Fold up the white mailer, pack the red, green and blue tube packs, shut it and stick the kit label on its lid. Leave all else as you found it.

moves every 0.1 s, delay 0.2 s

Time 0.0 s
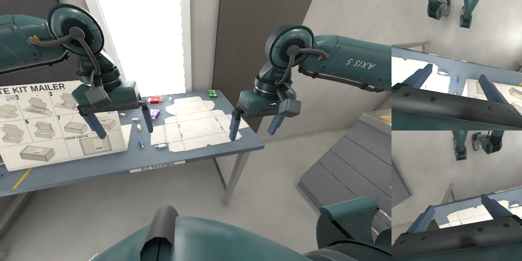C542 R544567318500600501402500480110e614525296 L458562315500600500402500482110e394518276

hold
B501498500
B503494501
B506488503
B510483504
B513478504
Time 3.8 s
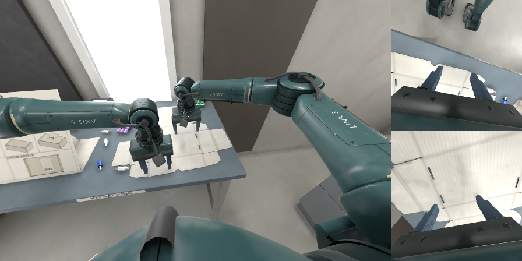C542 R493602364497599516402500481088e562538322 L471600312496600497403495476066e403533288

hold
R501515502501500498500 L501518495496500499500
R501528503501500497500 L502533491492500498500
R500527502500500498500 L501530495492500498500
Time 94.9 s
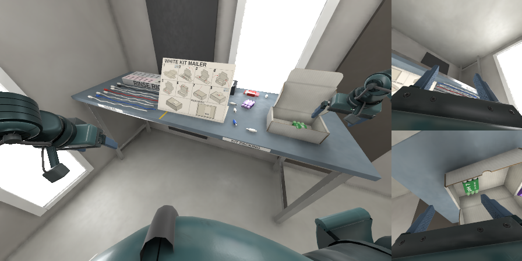C541 R642583357522588541412500548110e634542261 L429579318494587549401499490083e372529245

B525530500
B527532500
B529534499
B530536499
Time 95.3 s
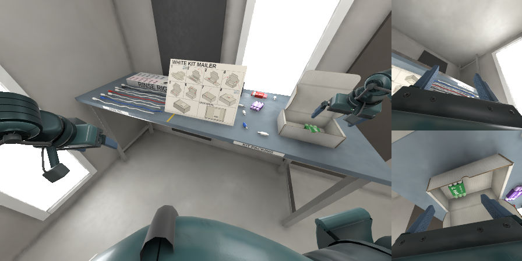C541 R642582357522588541412500548110e634542261 L429579318494587549401499490083e372529245

B530536500
B530536500
B529535499
B528534499
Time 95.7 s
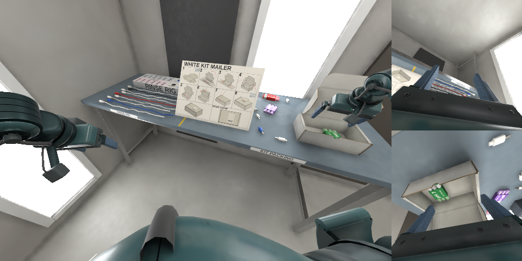C542 R642582357523588541412500548110e634542260 L429579318495587549400499490083e372529245

B526532500
B524529500
B522525499
B518521499
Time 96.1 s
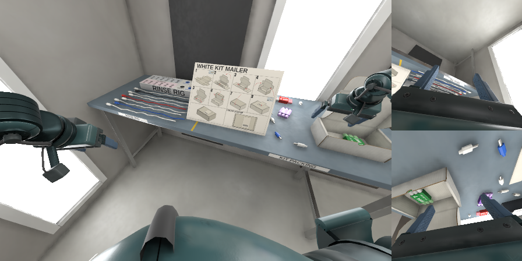C542 R642582357523588541412500548110e634542261 L429579318495587549400499490083e372529245

B514517500
B511513500
B507508500
hold
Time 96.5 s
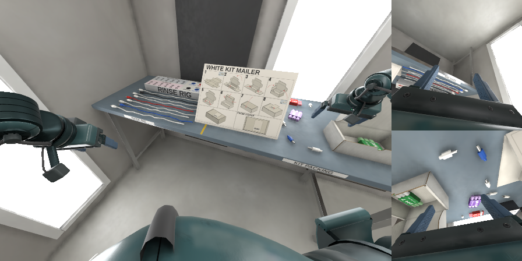C542 R642582357523588541412500548110e634542260 L429579318495587549400500490083e372529245

B505497500
B515492500
B526486500
B536481500
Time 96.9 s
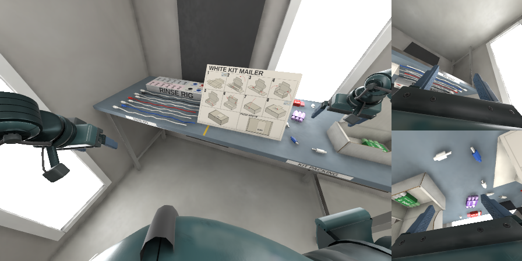C541 R642582357523588542412500548110e634542261 L429579318495587549400500490083e372529245

B544477500
B550474500
B553472500
B556470500
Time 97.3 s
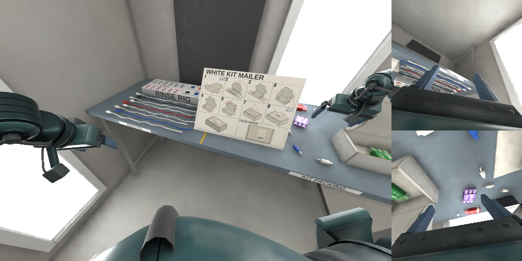C541 R642582357523588542412500548110e634542261 L429579318495587549400499490083e372529245

B555471500
B554472500
B550474500
B544476501
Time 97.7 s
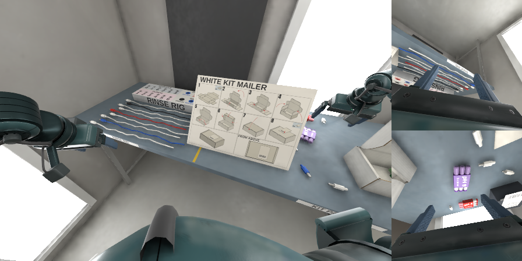C542 R642583357522588541412500548110e634542260 L429579318495587549400499490083e372529245

B536480501
B527486500
B516492499
B506497500
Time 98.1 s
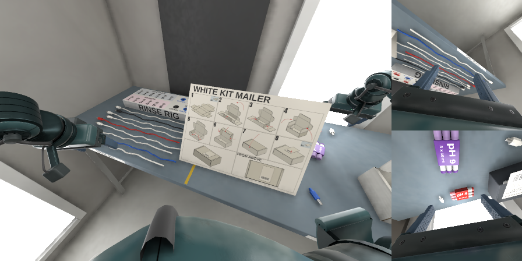C542 R642583357522588541412500548110e634542260 L429579318494587549401499490083e372529245

hold
hold
hold
hold
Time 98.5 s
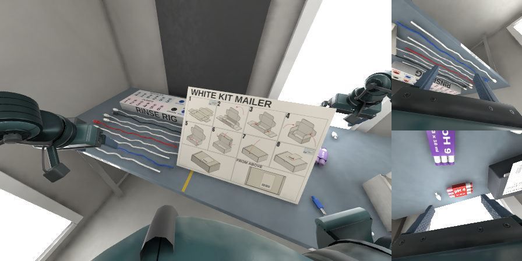C542 R642582357523588541412500548110e634542261 L429579318495587549401499490083e372529245

hold
hold
R504515515
R508529530
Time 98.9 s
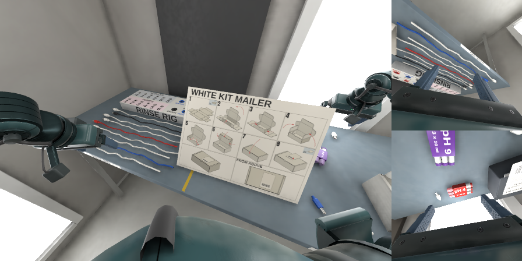C542 R642582357523588541412500548110e634542261 L429579318495587549400499490083e372529245

R509536536500501500500
R508532533500501500500
R505519520
R502506507
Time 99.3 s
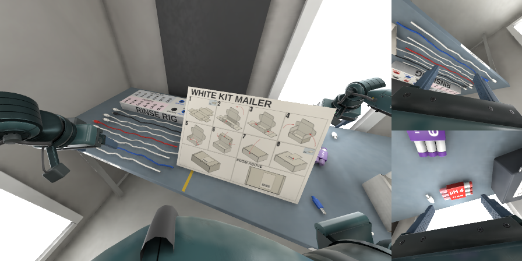C542 R646594369523588541413500549110e631542271 L429579318495587549401499490083e372529245

hold
hold
hold
hold
hold
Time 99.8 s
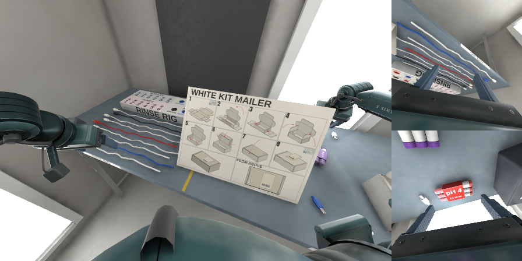C542 R647597373523588541413500549110e629542276 L429579318495587549400499490083e372529245

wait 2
R503514506497500494500
R505526513494500488500
R503526511493500488500
R502520503494500490500
R505512497498500496500
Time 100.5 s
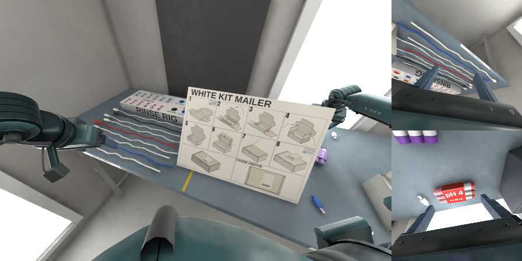C541 R648603376531588537413510549110e626543282 L429579318495587549400499490083e372529245

R508507495502500504500
R507508496506500511500
R502508498508500514500
R500505499505500509500
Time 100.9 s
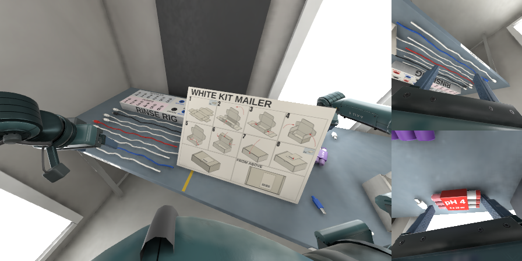C542 R650609375536587534414516548110e625545284 L429579318495587549400499490083e372529245

R500501500502500503500
hold
R500500500500500500492
hold
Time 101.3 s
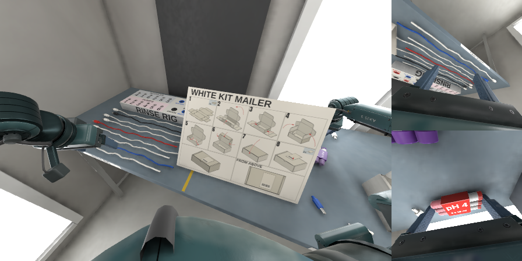C542 R650611375524588541413501549110e626546281 L429579318495587549400499490083e372529245

hold
hold
R500500500500500500496
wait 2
R500485500
R499469500
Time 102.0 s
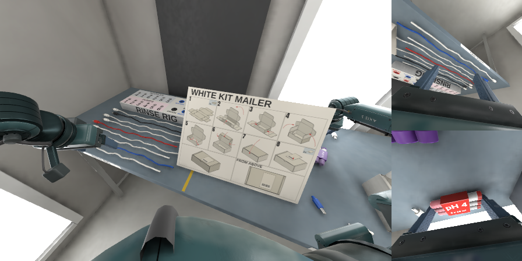C542 R650611375524588541413501549105e626545281 L429579318495587549400499490083e372529245

R495455496
R490448491 L496500502500499500500
R488444488 L476500511500493500500
R487443488500499501500 L455501520499487500500
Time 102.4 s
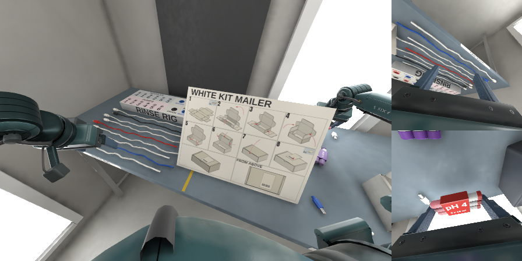C542 R649596374524588541413501549105e628543278 L429579318494587549401499490083e372529245

R487444489 L446501525499485499500
R486444490500498500500 L445501525500485499500
R486444490500498500500 L445501525500484500500
R486445490500498500500 L445500525500484500500e502498506
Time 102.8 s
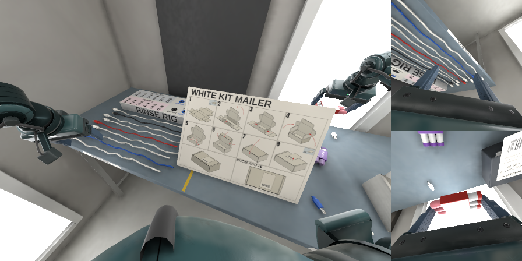C542 R643572368522588541412500548105e630540273 L409579327486588546404500471083e371531242

R485444491500498500500e496486508 L445500526499484500500e504496511
R485444491500497500500 L445500525499485500500e505496515
R486445490 L446501524500485500500e506498518
R487449491499498500500 L450499523500486500500
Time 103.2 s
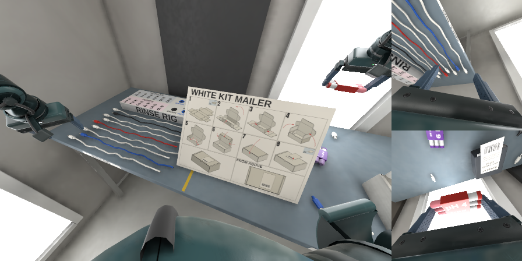C542 R637547363521588543410500544105e629536275 L385580338476588540414500449083e372531244

R492468495 L470500514500491500500
R497490499 L490500505
hold
hold
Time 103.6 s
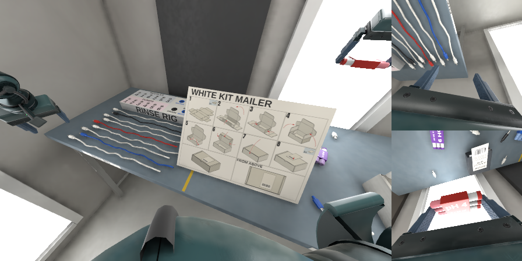C542 R632529360520588542409500542105e626529280 L368580346471589535423500436083e374531251

hold
hold
hold
hold
L500499500
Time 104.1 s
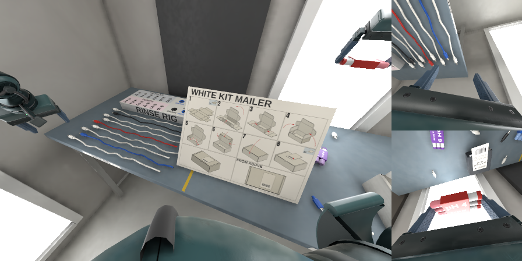C542 R632530360520588542409500542105e626529280 L368580346470588536423500436083e374531251

hold
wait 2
B499501498
B499503494
B499506487
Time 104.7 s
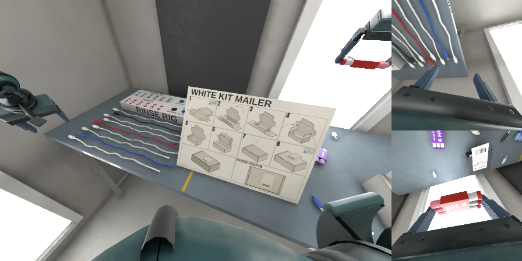C542 R632530360520588542409500542105e626529280 L368579346470588536423500436083e374531251

B499509479
B498512472
B497515466
B497518459
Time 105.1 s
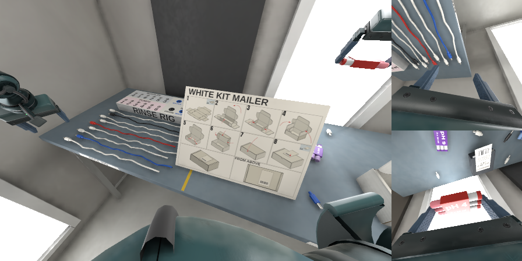C542 R632530360520588542409500542105e626529280 L368580346470588536423500436083e374531251

B497521453
B497523447
B496526442
B496528438
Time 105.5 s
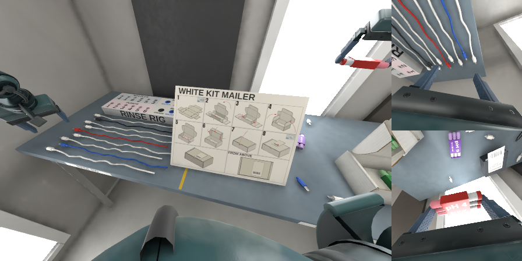C542 R632530360520588542409500542105e626529280 L368579346470588536423500436083e374531251

B496529433
B496531428
R500500500 B496533426
B496535422
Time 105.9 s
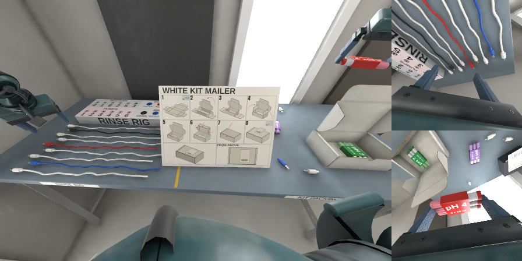C542 R632530360520588542409500542105e626529280 L368580346470588536423500436083e374531252

B496535421
B496535419
B496536418
B496536418
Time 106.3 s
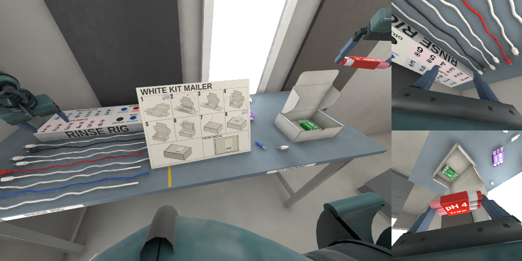C542 R632530360520588542409500542105e626529280 L368580346470589536423500436083e374531252

B496537417
B496536419
B496535421
B496534423
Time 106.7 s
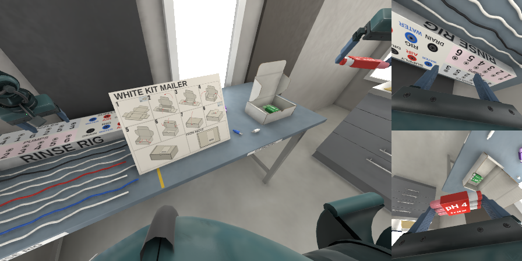C541 R632530360520588542409500542105e626529280 L368579346470589536423500436083e374531252

B496533425
B496531427
B496530431
B496528437
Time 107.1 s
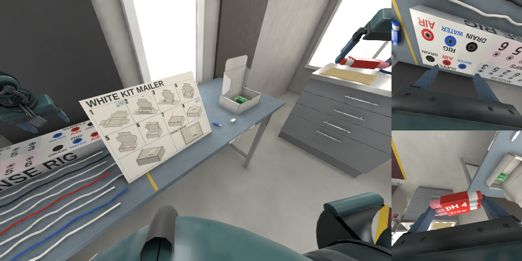C542 R632530360520588542409500542105e626529280 L368580346470589536423500436083e374531252

B497526442
B497523446
B497521451
B497519458
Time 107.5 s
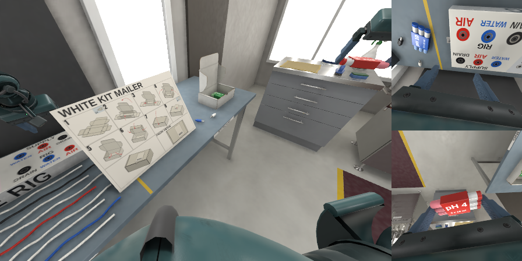C541 R632530360520588542409500542105e626529280 L368580346470588536423500436083e374531252

B497516464
B498513471
B499510478
B499506485
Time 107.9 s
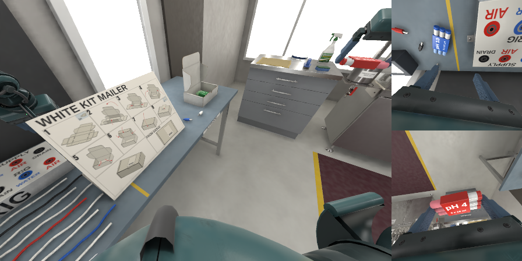C541 R632530360520588542409500542105e626529280 L368580346470588536423500436083e374531252

B499503492
hold
hold
hold
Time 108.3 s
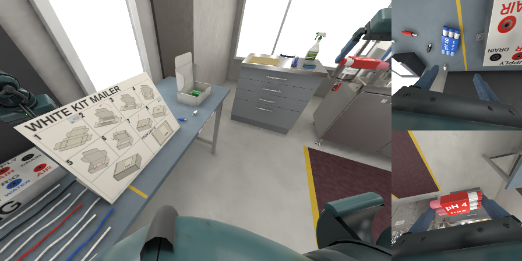C542 R632530360520588542409500542105e626529280 L368580346470588536423500436083e374531252

hold
hold
L505518508
L509536516500501500500
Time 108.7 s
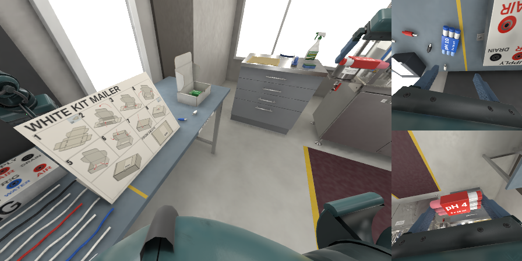C542 R632530360520588542409500542105e626529280 L368579346470588536423500436083e374531251

L511543519500502500500
L510538517
L507523510
hold
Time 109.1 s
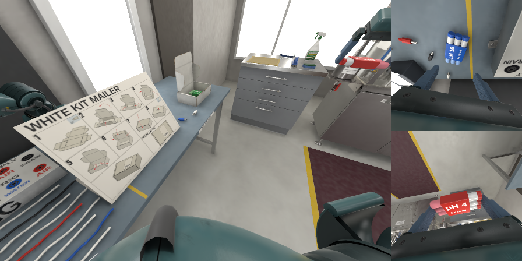C542 R632530360520588542409500542105e626529280 L372594353471589536422500437083e376534257

L500500500
hold
L500503500500501501490
L501516499
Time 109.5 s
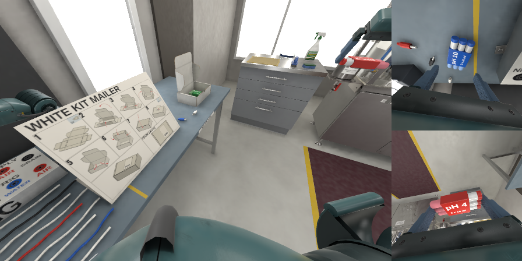C542 R632530360520588542409500542105e626529280 L373598354471588537422500437083e378537261

L502529498
L502530499
L500524500
L500513500
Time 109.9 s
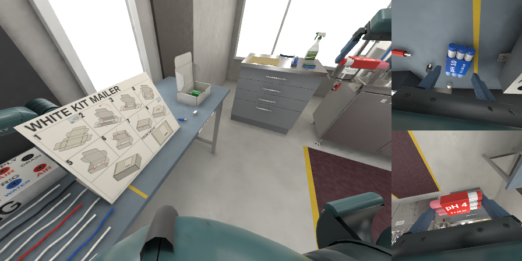C542 R632530360520588542409500542105e626529280 L374606354470588537422500438073e378539261

hold
hold
L500500500500500500481
hold
hold
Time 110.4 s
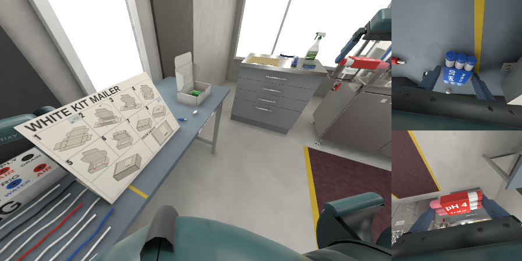C542 R632530360520588542409500542105e626529280 L374611354470588537422500438073e378542262

hold
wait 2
L500500499500500500495
hold
L500500500
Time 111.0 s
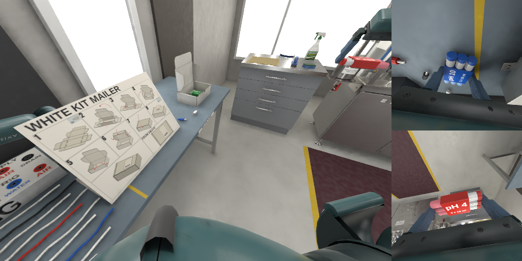C542 R632530360520588542409500542105e626529280 L374611354470588537422500438058e378542262

hold
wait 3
L500485500
R496502499500499500500 L500469500
R478511496500495500500 L501454500e498480494
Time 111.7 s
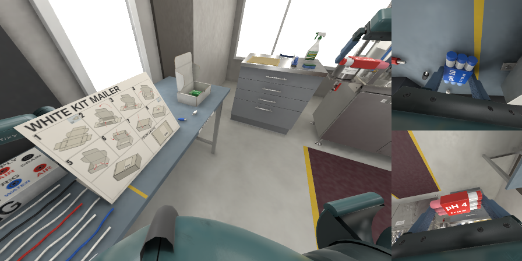C542 R632530360520588542409500542105e626529280 L374611354470588537422500438057e378542262

R458521492500492500500 L500445500
R447526490500490500500 L500441500
R445527490500489501500 L500442500
R446527490500489501500 L500442500
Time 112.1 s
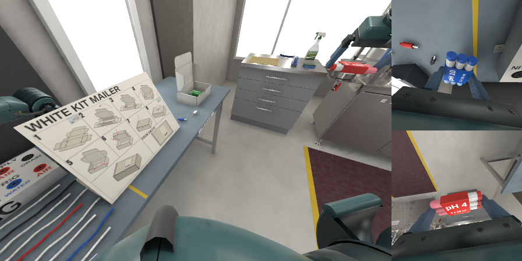C542 R623535359518588544407501536105e627532278 L374593354470588537422500438057e377534260

R447527490499489501500 L503442499
R447526490499489501500 L509444498500501500500
R446526490500489501500 L516446497500502500500
R446527490500489501500 L522448495500503500500e508477500
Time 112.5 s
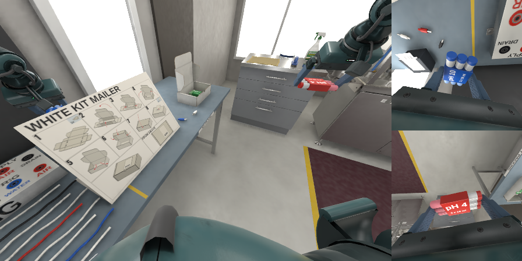C542 R599546355510588546402501520105e629535276 L374567353471588537422500438057e378526259

R446527490500489501500 L526450493500504500500e509476501
R446526489500489501500 L530452492500504500500e511477502
R447526489500489501500e490495517 L532457492500504500500
R447526489500489501500 L539468490500506500500
